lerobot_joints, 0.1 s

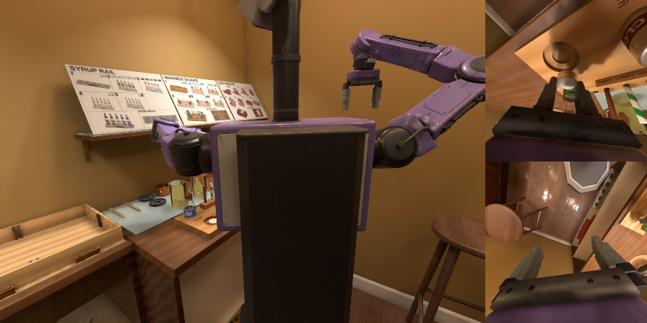R joints 163 60 56 101 13 -152 103, 379 -313 424, 0 0 -100, 0 100 0, 94. L joints 103 40 68 122 -85 -94 131, 476 130 81, 40 13 -91, -30 95 1, 37. Torso joints 756. Base. Camera -479 62 428, 97 8 -23, 7 -100 -4
{"right_j1.pos": 163.1, "right_j2.pos": 59.5, "right_j3.pos": 55.7, "right_j4.pos": 101.1, "right_j5.pos": 13.2, "right_j6.pos": -152.5, "right_j7.pos": 103.2, "right_grip.pos": 100, "left_j1.pos": 102.9, "left_j2.pos": 40.2, "left_j3.pos": 68.3, "left_j4.pos": 121.8, "left_j5.pos": -85.5, "left_j6.pos": -93.9, "left_j7.pos": 131.5, "left_grip.pos": 39, "t1.pos": 755.7, "forward.pos": 0.0, "left.pos": 0.0, "turn_left.pos": 0.0}

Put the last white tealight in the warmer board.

{"right_j1.pos": 163.1, "right_j2.pos": 59.6, "right_j3.pos": 55.8, "right_j4.pos": 101.3, "right_j5.pos": 13.1, "right_j6.pos": -152.3, "right_j7.pos": 103.3, "right_grip.pos": 100, "left_j1.pos": 99.2, "left_j2.pos": 33.5, "left_j3.pos": 66.4, "left_j4.pos": 118.0, "left_j5.pos": -87.3, "left_j6.pos": -95.1, "left_j7.pos": 143.6, "left_grip.pos": 27, "t1.pos": 756.5, "forward.pos": -0.2, "left.pos": 0.0, "turn_left.pos": 0.0}
